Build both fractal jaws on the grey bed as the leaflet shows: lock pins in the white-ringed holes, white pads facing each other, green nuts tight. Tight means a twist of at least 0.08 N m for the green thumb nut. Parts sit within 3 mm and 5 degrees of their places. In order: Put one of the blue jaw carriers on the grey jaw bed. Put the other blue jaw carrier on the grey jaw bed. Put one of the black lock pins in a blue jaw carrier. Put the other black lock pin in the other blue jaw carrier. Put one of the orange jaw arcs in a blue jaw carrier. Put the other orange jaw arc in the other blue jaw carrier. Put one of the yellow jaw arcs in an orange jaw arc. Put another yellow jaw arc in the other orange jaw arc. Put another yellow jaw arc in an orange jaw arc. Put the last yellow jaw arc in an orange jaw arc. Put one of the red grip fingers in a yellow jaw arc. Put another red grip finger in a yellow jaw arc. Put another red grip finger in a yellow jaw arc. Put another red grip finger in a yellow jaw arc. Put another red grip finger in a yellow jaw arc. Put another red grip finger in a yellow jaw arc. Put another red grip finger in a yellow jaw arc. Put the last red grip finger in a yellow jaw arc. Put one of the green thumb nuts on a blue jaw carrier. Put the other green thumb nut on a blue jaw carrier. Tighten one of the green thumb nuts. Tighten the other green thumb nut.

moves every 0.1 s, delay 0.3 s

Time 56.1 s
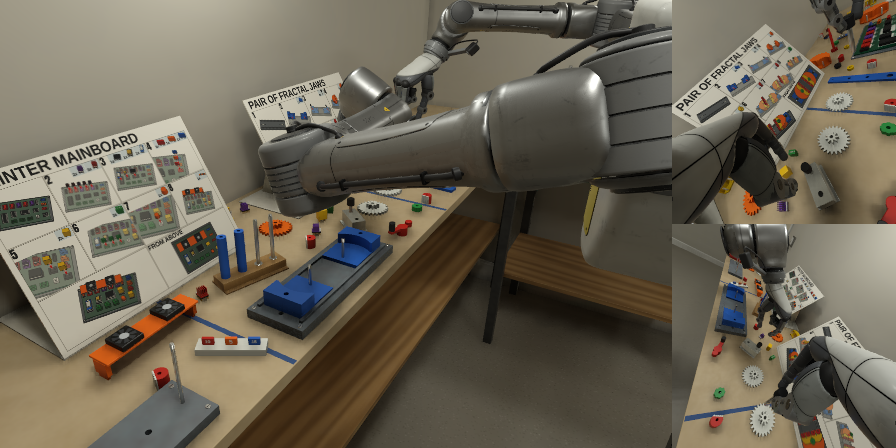C528 R548582551500600500408500461005t516536634i517564636m507549567r489547560e652528533 L510605511501600498538498408016t515472634i517426636m506453580r489456571e493559400

L500508499
L500505499
L500503498
L500502498
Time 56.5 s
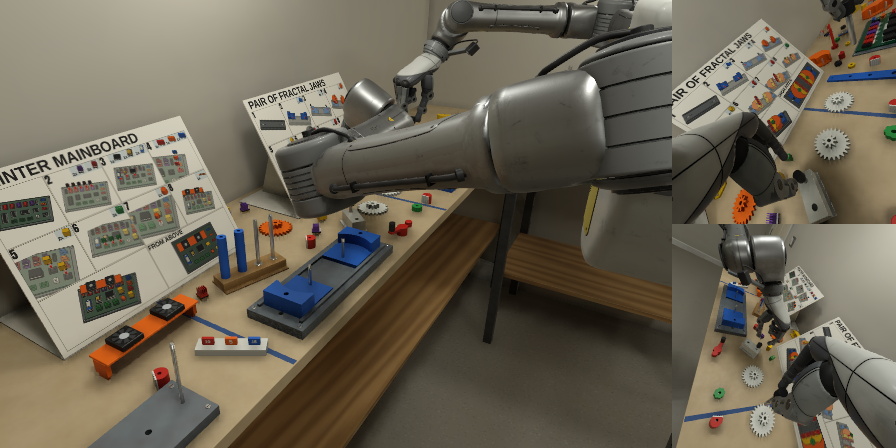C528 R548582551500600500408500461005t516536634i517564636m507549567r489547560e652528533 L511611514500600499539499408016t515472634i517426636m506453580r489456571e497561404

hold
hold
hold
hold
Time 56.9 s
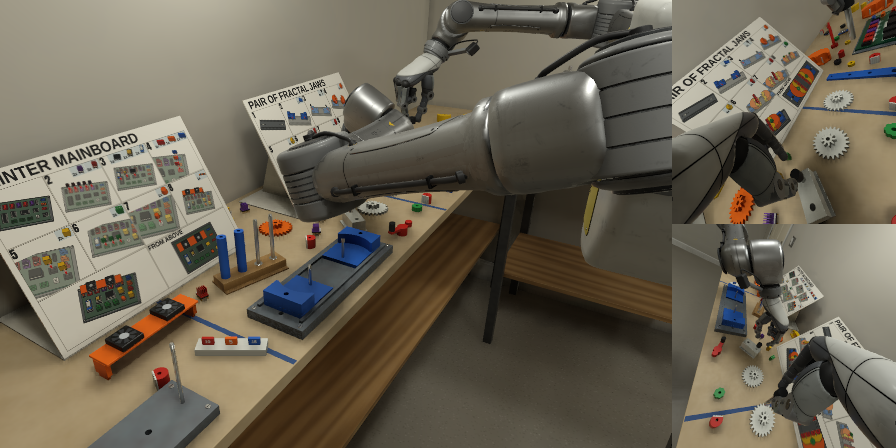C528 R548582551500600500408500461005t516536634i517564636m507549567r489547560e652528533 L511612514500600500539500408016t515472634i517426636m506453580r489456571e498563403

hold
R500498498 L500499498
R500498497
hold
L500498498
hold
L500500498
L500506497
L500512496
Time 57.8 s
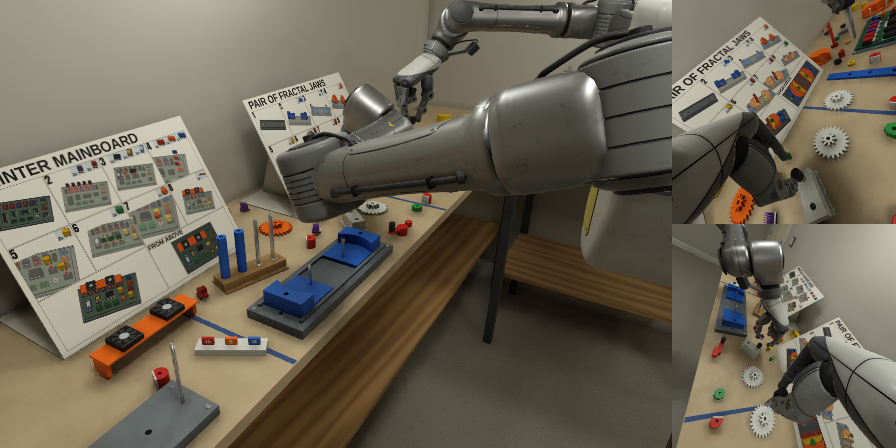C528 R548582550500600500408500461005t516536634i517564636m507549567r489547560e652527533 L511612514500600500539500408016t515472634i517426636m506453580r489456571e498563403

L500513497
L500511498t500499501i499502500
L501508498t501496501i500506500
Lt501495500
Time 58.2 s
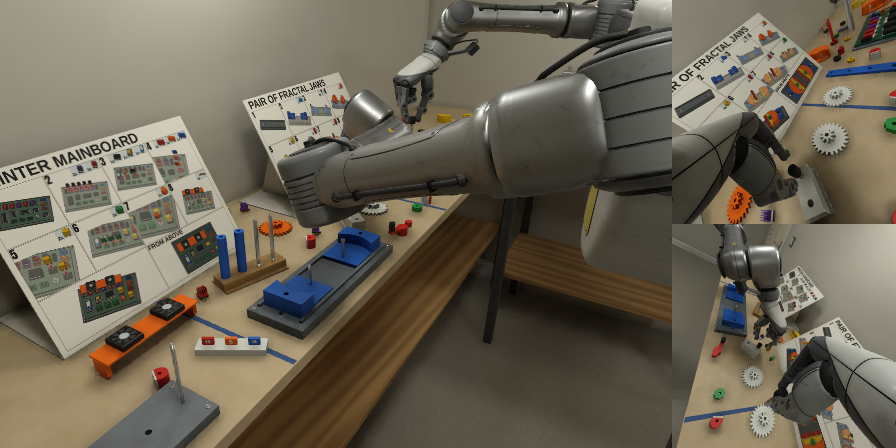C528 R548582550500600500408500461005t516536634i517564636m507549567r489547560e652527533 L510616514500600500539500408016t515472634i517426636m506453580r489456571e498564403

L500500499t501494500i500506500
L500499499t501494500i500506500e500496502
Li501506500
Rt501508498i502489497 Lt501495500i501507500
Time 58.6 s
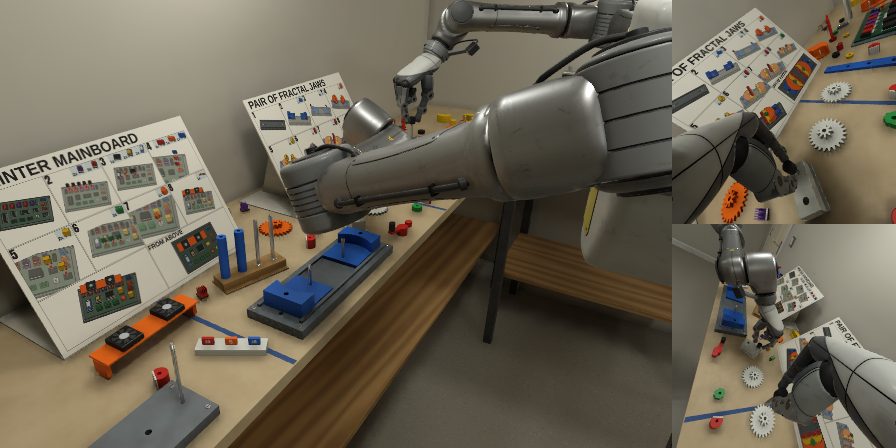C528 R548582550500600500408500461005t516536634i517564636m507549567r489547560e652527533 L510619513500600500539500408010t515468634i517431636m506453580r489456571e499567402

Lt501496498i501505498m500500499
Lt501491497i501509497m500500497r500500497
Lt501490496i501509496m500500496
Lt501489497i501510497r500500497
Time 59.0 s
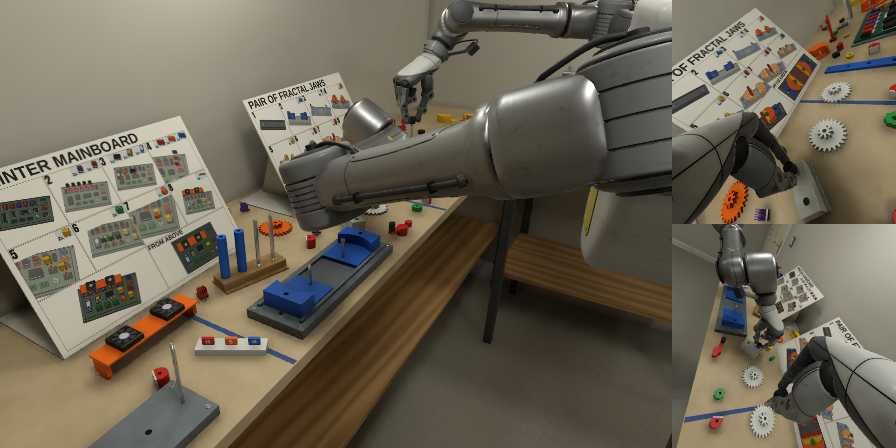C528 R548582550500600500408500461005t516535634i517564636m507549567r489547560e652528533 L510619514500600500539500408005t516465635i517435637m506453580r489456571e499566402

L500496498t501490497m500500497r500500497
L500492498t501490497m500500497r500500497
L501485499t501493498i501507498m500500497r500500497
R499499496 L501479499t501495499i501505498m500500497r500499497
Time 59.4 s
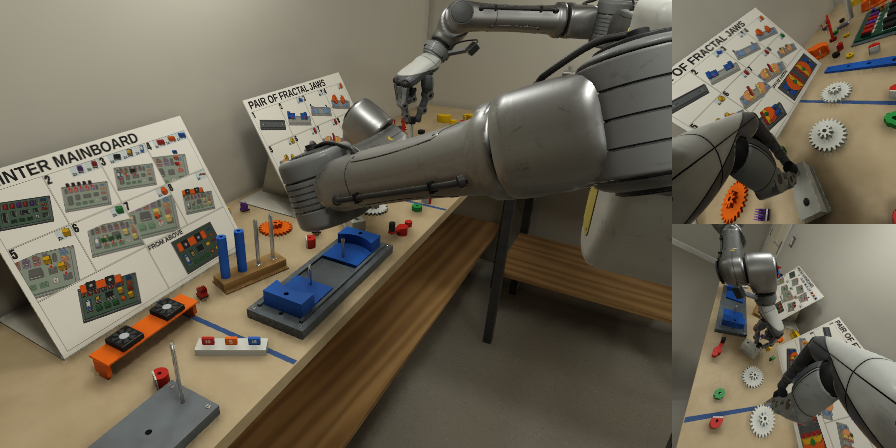C528 R548582550500600500408500461005t516535634i517563636m507549567r489547560e652528533 L510619513500600500539500408003t516464634i517436636m507453577r489456568e499566402

R492503481 L500473499m500500497
R484507463500499500500 L499468497m500500499r500499500
R478509452 L496464489
R476509449501499500500 L492463479
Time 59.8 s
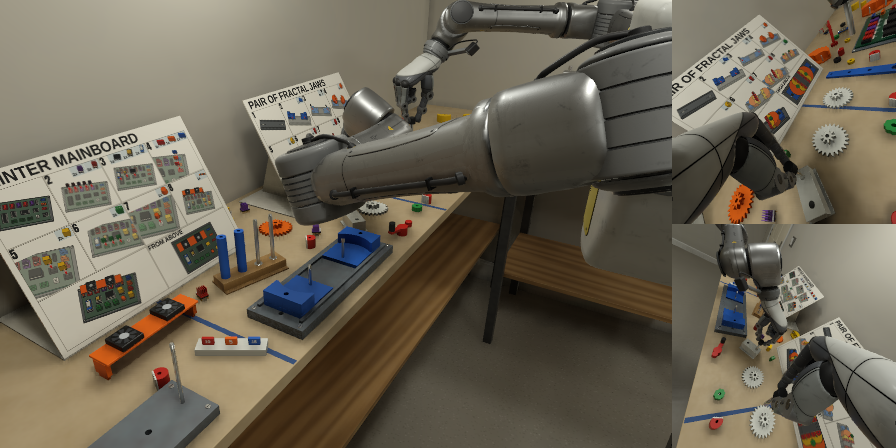C528 R547582550500600500408500461005t516535634i517563636m507549567r489547560e652528533 L510613514500600500539500408004t516464634i517436636m507453573r489456564e497563402

R477510447 L485471465500501500500e474488475
R477510447 L480481453t501492498i501507498e469494461
R477510448500499500500 L476488446i501508498m500500499r500500499e469498453
R476511448 L476490445499502500500t501491498i501509498m500500498r500499498e473499452
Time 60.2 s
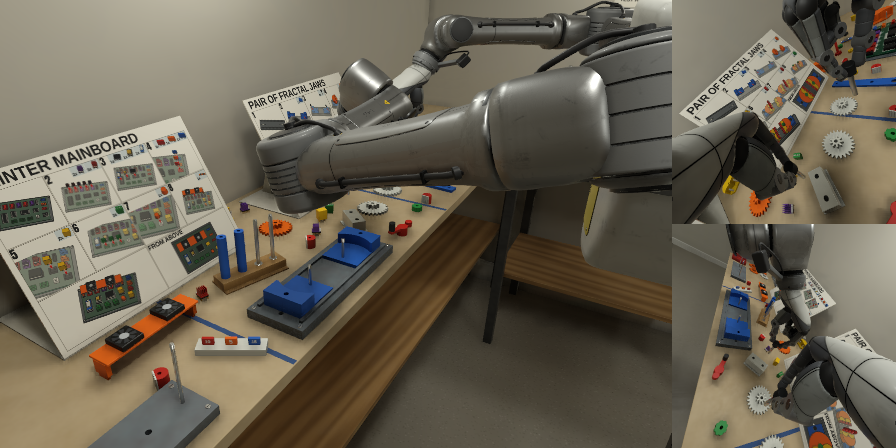C528 R538586531501600501409501460005t516535634i517563636m507549567r489547560e648532534 L508598508500600500539500408004t516464634i517436635m507453573r489455564e492558400

R477511448501499500500 L476490446t501490497i501510497m500500497e476497451
R477511448 L477490446499502499500t501489497i501511497r500499498e478495449
R477510448 L477490445t501489497m500499498
R477511449 L476490445499502500500t501489497m500499498r500500498
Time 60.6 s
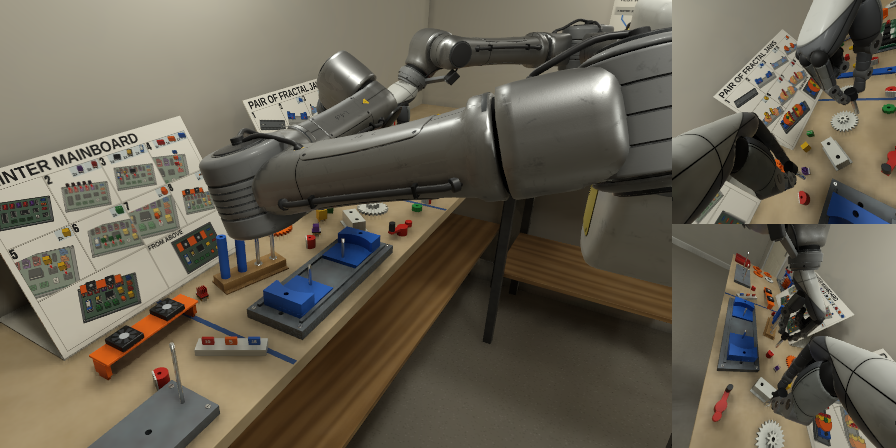C528 R528591509501600501409502459005t516535634i517563636m507549567r489547560e638541535 L498593487499600501537501407004t516464634i517436636m507452571r489454563e479556381

R480512454500499501500 L476490445t501489497
R483514461 L476489445
R488514473 L477490445499502499500
R493514483501500500500t502506499i501494498m500500501 L477490446e496481441
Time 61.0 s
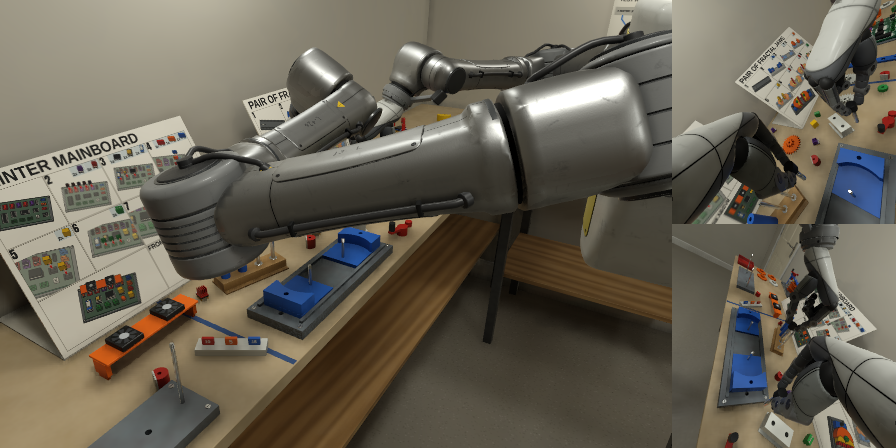C528 R520595491501600502409502458005t516535634i517563636m507549567r489547560e623553534 L490590467499600501535501406004t516464634i517436636m507452569r489454561e471555359

R498512491t501503499i500496498m500500502r500499501 L476489446e500479442
R500510496t501504499m500499504r500499503 L477490447499501500500
R501507499t502504499m500499504r500499503 L481491455499502500500
R501505499t502504499r500499503 L486493466
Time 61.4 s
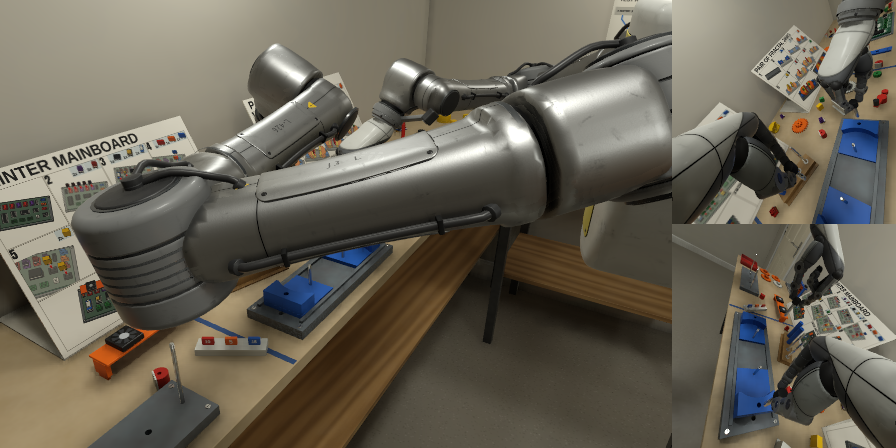C528 R514602478501600503409502458005t516534634i518563636m507549568r489547560e613562530 L478585442500600501533501406004t516464634i517436636m507451568r489454560e469549334

R501503500 L492496481
R501502500 L497499493t501492498i501508497
R501501500 Lt501495499i501505498m500500501r500500502
Lm500501503r500501503
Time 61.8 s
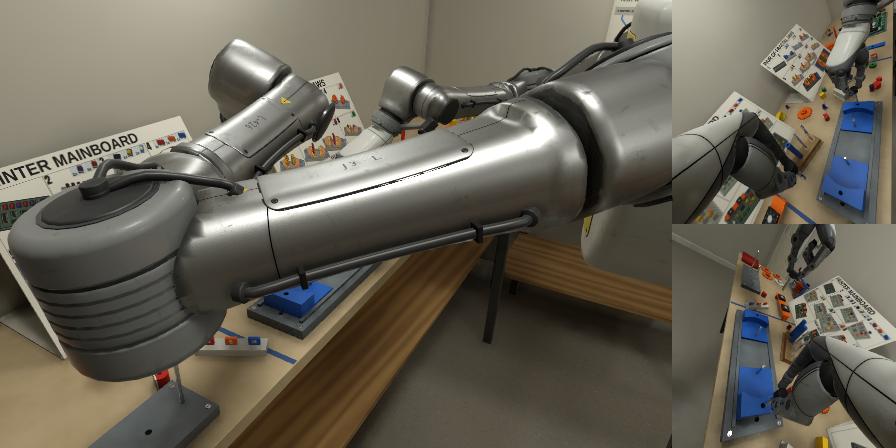C528 R514605478501600503409502458005t516534634i517564635m507547572r489545564e613564529 L471582426500600500532501405004t516464634i517436636m507451568r489454560e471542314

Lm500501504r500501503
Lr500501502
hold
hold
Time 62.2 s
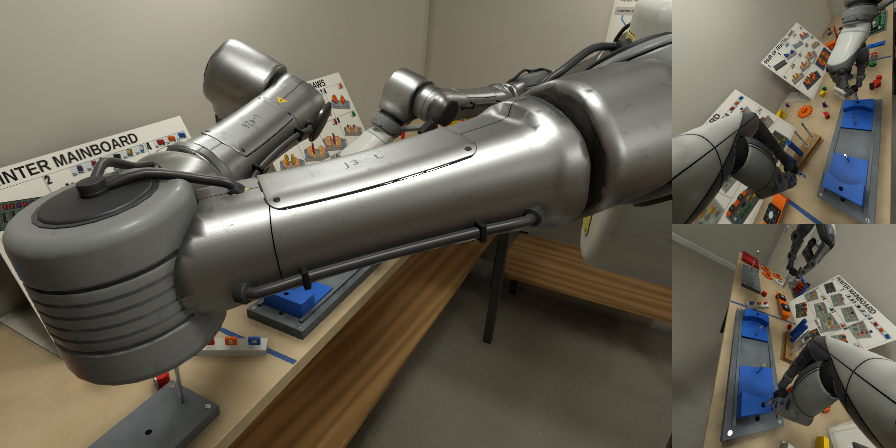C528 R514606478501600503409502458005t516534634i517564635m507547572r489545565e613565529 L470582425500600500532500405004t516464635i517436636m507452570r489455562e471541312

R501499500
R501499501 L501499500
hold
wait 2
R501501500499500501500
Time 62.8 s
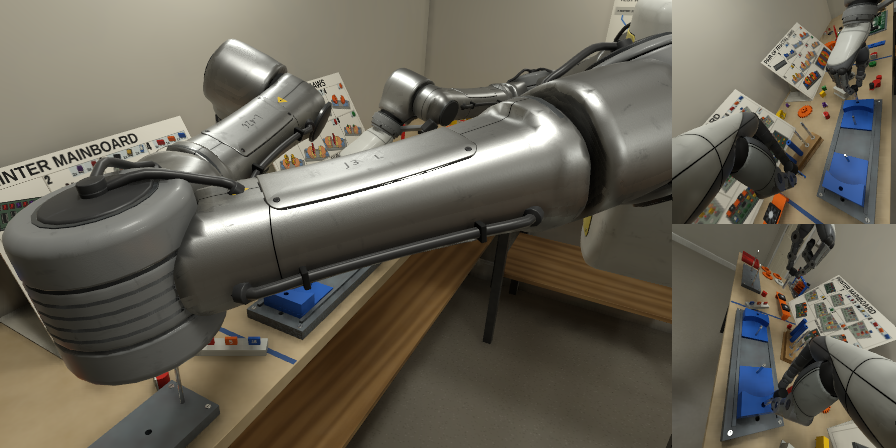C528 R514606478501600503409502458005t516534634i517564635m507547572r489545565e613565529 L470582425500600500532500405004t516464635i517436636m507452572r489455564e471541312

R502502500499500502500
R502502500
R502502500
L501500500
hold
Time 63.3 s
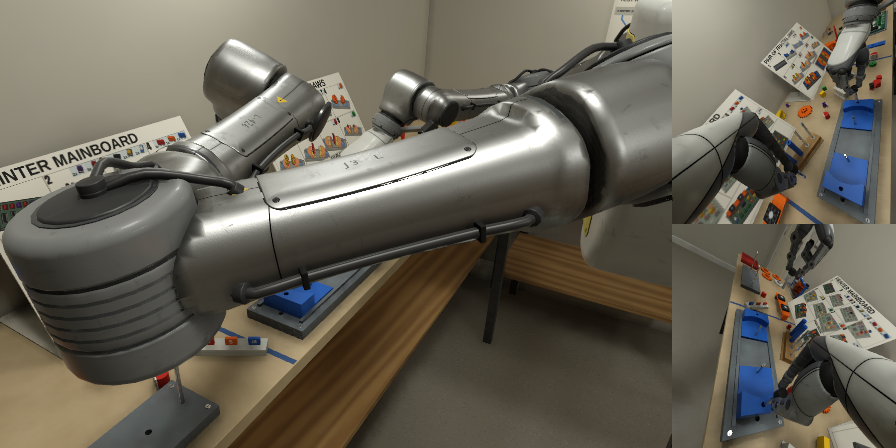C528 R514607478500600502409501458005t516534634i517564635m507547572r489545565e614565529 L470582425500600500532500405004t516464635i517436636m507452572r489455564e471541312

hold
hold
R501500499499500500500
R500500499498500500500
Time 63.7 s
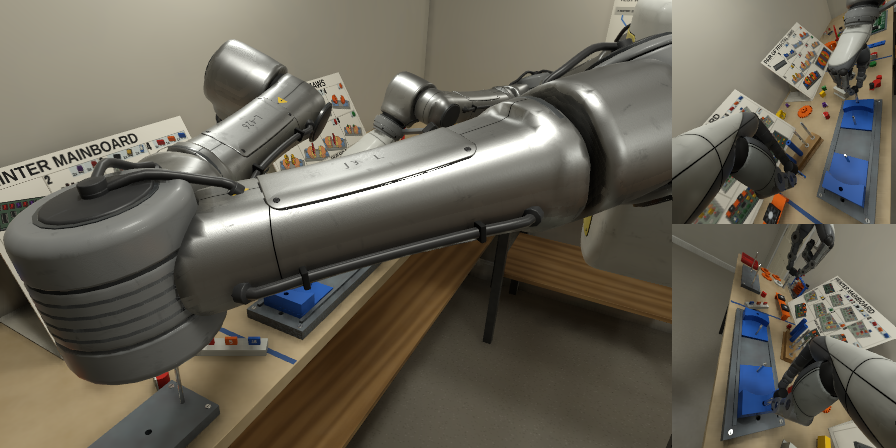C528 R514607478500600502409500458005t516534634i517564635m507547572r489545565e615566529 L470582425500600500532500405004t516464635i517436636m507452572r489455564e471542312

R500501499
R501502499
R501504499
R501504499
hold
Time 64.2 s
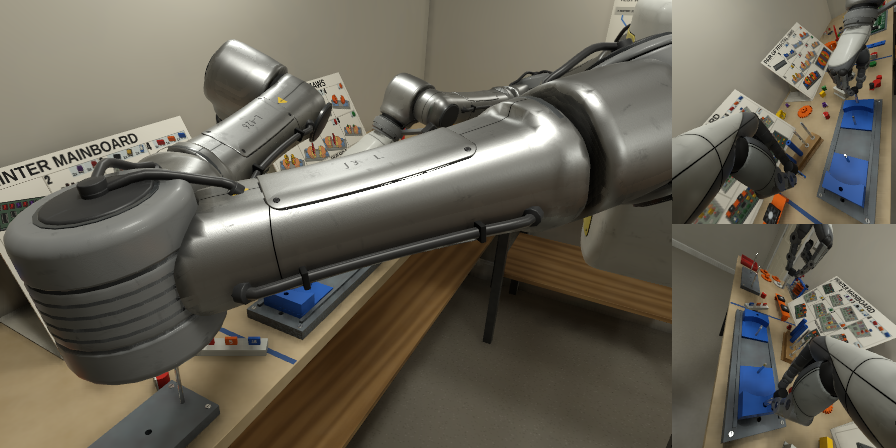C528 R514608478500600500409500458005t516534634i517564635m507547572r489545565e615566529 L470582425500600500532500405004t516464635i517436636m507452572r489455564e471542312

hold
hold
R501505500
R501511500
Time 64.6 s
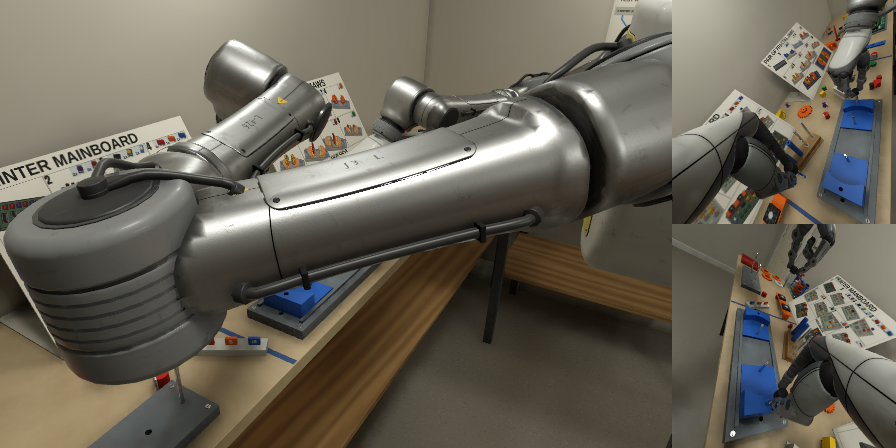C528 R514609478500600500409500458005t516534634i517564635m507547572r489545565e615567528 L471582425500600500532500405004t516464635i517436636m507452572r489455564e471542312

R502513500
R501511500
R501508500
R501505500
R501503500
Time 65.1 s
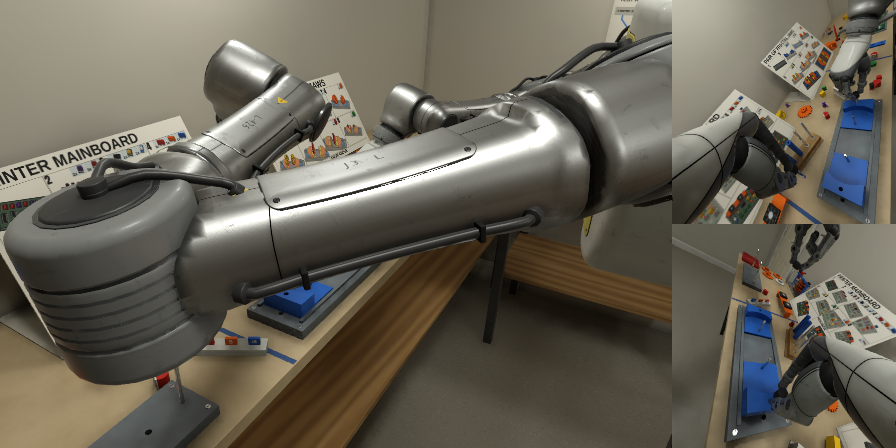C528 R514613478500600500409500458005t516534634i517564635m507547572r489545565e616569527 L470582425500600500532500405004t516464635i517436636m507452572r489455564e471542312

R501503499
R501505499
R501506499
R501505500
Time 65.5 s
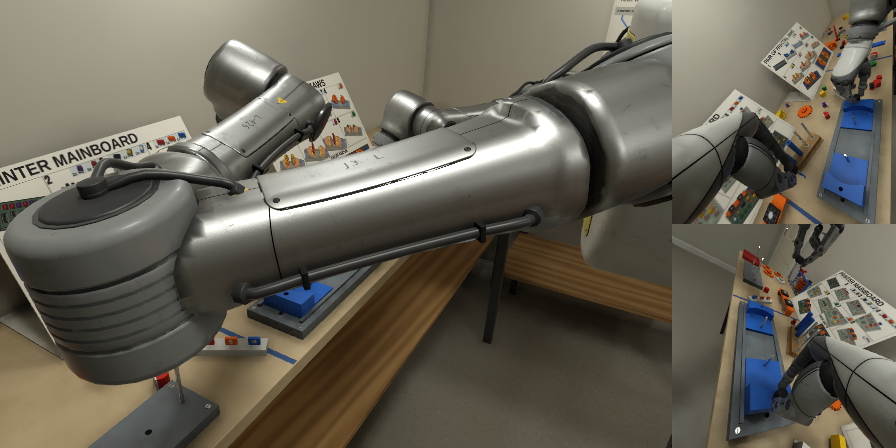C528 R514616478500600500409500458005t516534634i517564635m507547572r489545565e617571527 L470582425500600500532500405004t516464635i517436636m507452572r489455564e471542312

R501504500
R501503499
R501502499
hold
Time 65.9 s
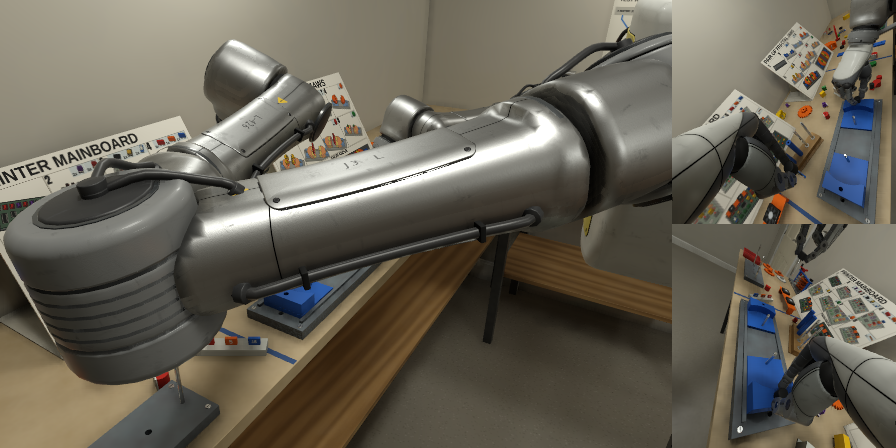C528 R514618478500600500409500458005t516534634i517564635m507547572r489545565e617572526 L470582425500600500532500405004t516464635i517436636m507452572r489455564e471542312

R500501500499500500500t502506499m500500501
Ri501494499m499500500r500500499
Rt502508498m500500499
Rt502507498i501495499 L502501499500502500500
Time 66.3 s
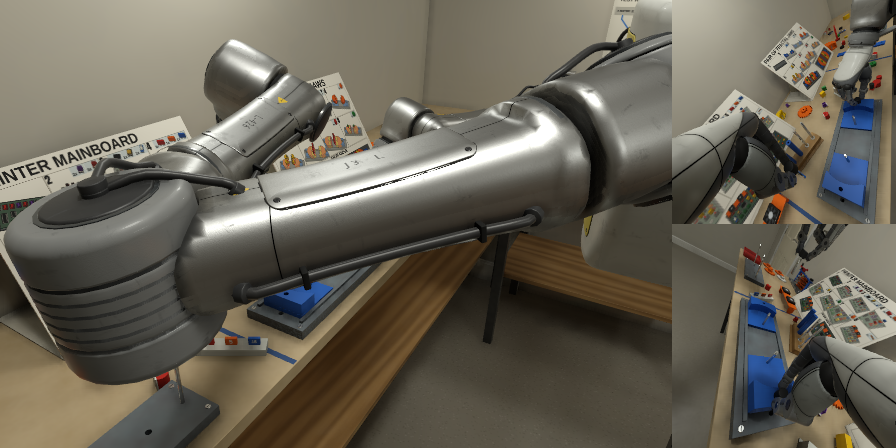C528 R514619478500600500409500458005t516534634i517564635m507547572r489545565e617572526 L471582425500600500532500405004t516464635i517436636m507452572r489455564e471542312

Rt500502499i500499499 L510515499500509500500
Rt500499500i500501500m500500501r500500501 L518530498501516500500
L521538498501519499500t502494498m500500501r500500501
Rt500499500i500502500 L518537498501517499500t502493498i501506498
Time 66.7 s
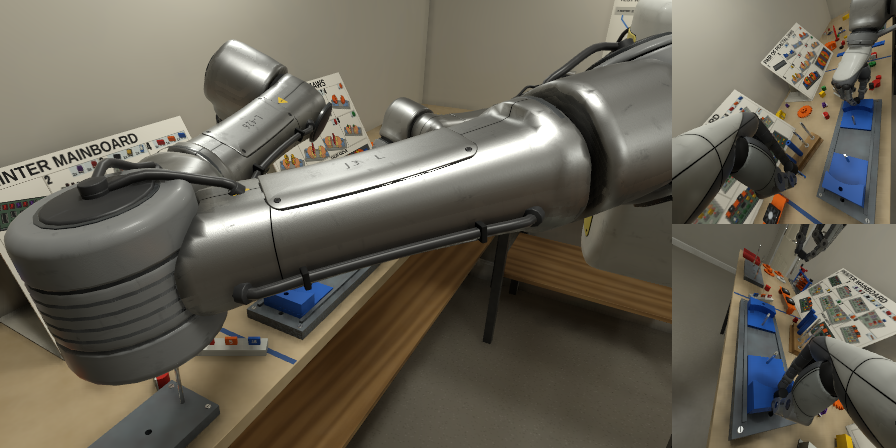C528 R514619478499600499409499458005t516534634i517563635m507547571r489545564e617572526 L471582425500600500531500405004t516464635i517436636m507452572r489455564e471542312

Rt500499500 L513531499501512499500t502492498i501508498m500500499r500499499
Rt499497500i499504500 L508523499501507500500t502491498i501509498m500500498r500499498
R502498499t499495500i498509500m500500502r500499502 L504515499500503500500t502492498i501508498m500499497r500499498
R502495499t499496500i498511500r500499504 L503511499500501500500t502495499i501505499m500500499
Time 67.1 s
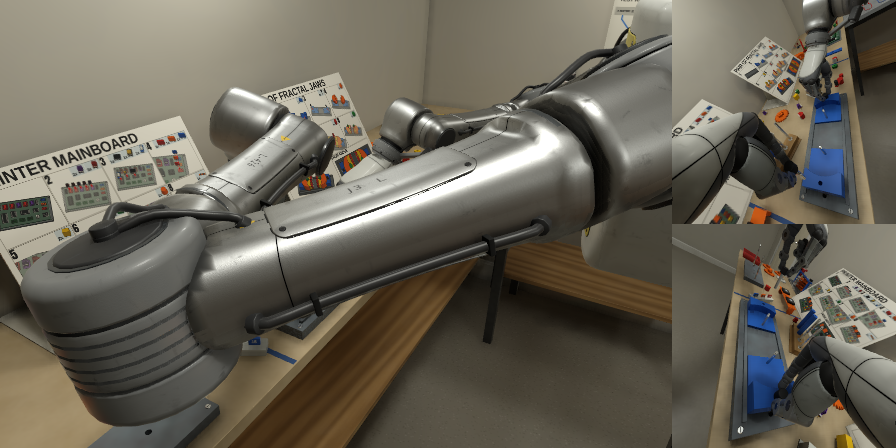C528 R514619478499600499409499458007t516532634i517564635m507547572r489545565e617572526 L478596425501600501507501400004t516464634i517435636m507453573r489455565e473549311

R501489500t500499500i499507500m500500502r500499505 L502507500m500500501r500501501
R501482500i500501500m499500502 L501505500m500501502r500501502
R503471498m499500502r500500503 L501503499i500506498m500500502
R507461497m500500502
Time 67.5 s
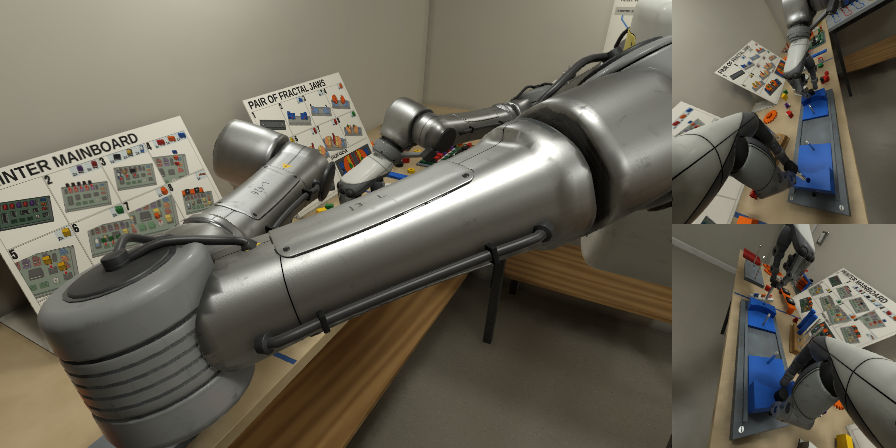C528 R514619478500600499409499458016t515528634i516572635m507547574r489544567e617572526 L480604425501600501500501400004t516463634i517435636m507452570r489454562e474553310

R514453495501501500500m500500502 L501500499
R520452492501502500500m500500502
R520458491500502499500m500500502
R516468493m500500502
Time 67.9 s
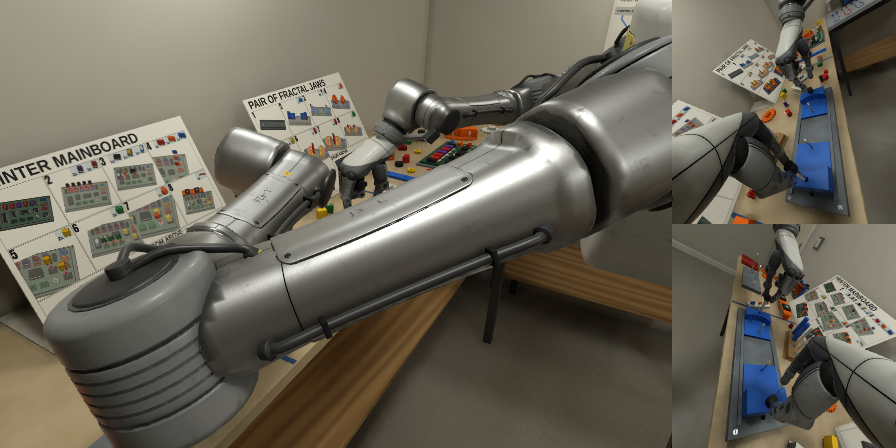C528 R515608478499600499409499458016t515528634i516574635m507547576r489544571e617566529 L480606425501600501500501400004t516464635i517435636m507452572r489455564e475554310

R509482496500501499500m500500502
Rm500500502
R501499500
hold
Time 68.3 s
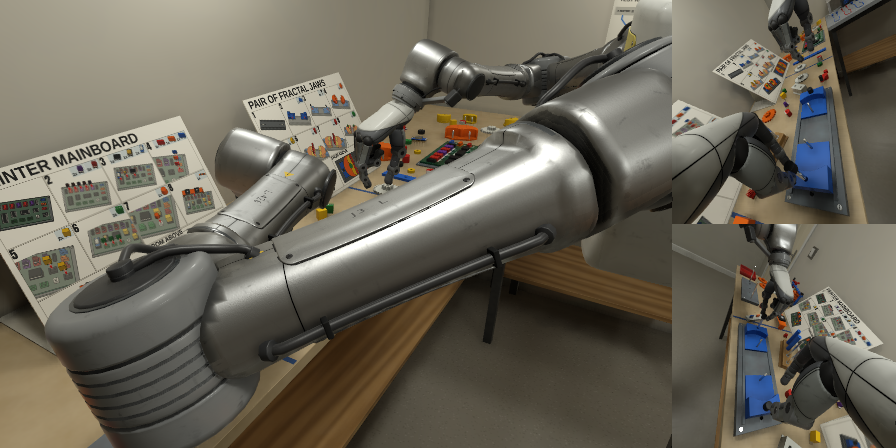C528 R523591475499600500408499460016t515528634i516574635m507547578r489544571e619556532 L480606425501600501500501400004t516464635i517435636m507452572r489455564e475554310

hold
L500500500500500499500
L499501500
L500502500
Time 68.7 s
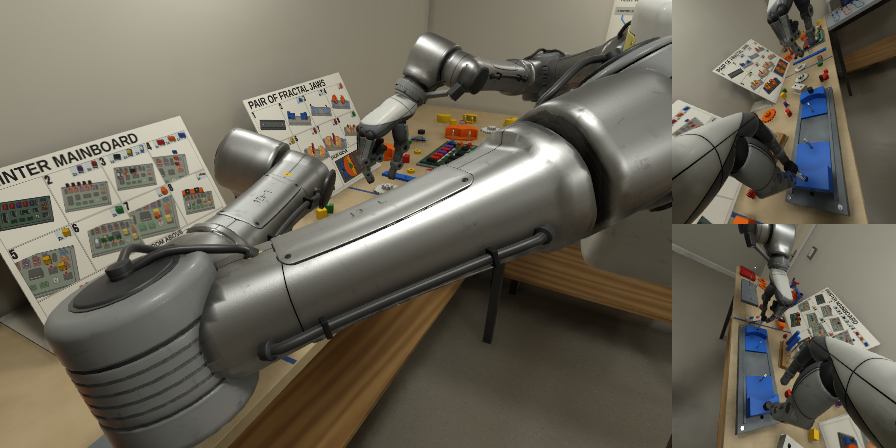C528 R523589475500600500408500461015t515528634i516573635m507547580r489544571e619555533 L480606425501600501500501400004t516464635i517435636m507452572r489455564e475554310

L501502500
hold
hold
hold
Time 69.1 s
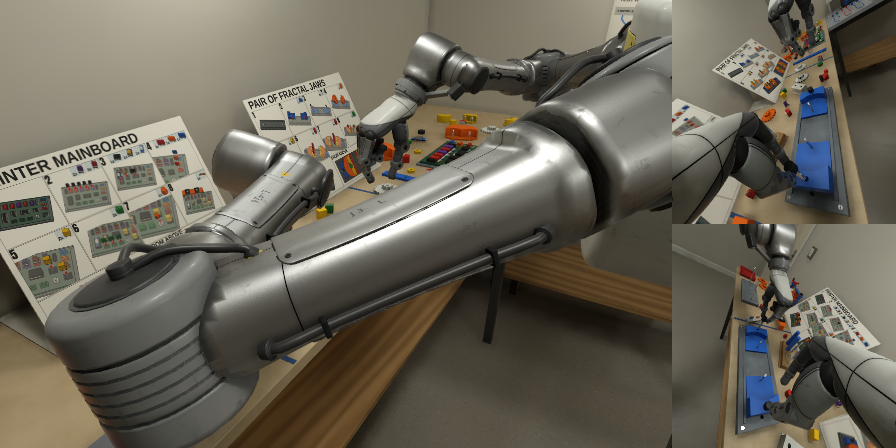C528 R523589475500600500408500461015t515528634i516573635m507547580r489544571e619555533 L480607425502600501500501400004t516464635i517435636m507452572r489455564e475554310

hold
L501500499
L501502499
L501504500
L500504500
L500504499
